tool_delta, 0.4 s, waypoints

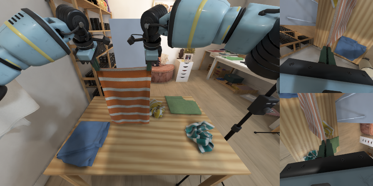R 46 167 474, -1 91 42, -2 -42 91, 3. L -221 166 471, -2 91 42, 0 42 -91, 3. Base. Head -3 34. Camera 919, 0 57 82, 100 0 0

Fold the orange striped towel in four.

R501460515500500500497 L500540515500500500497 B500500500
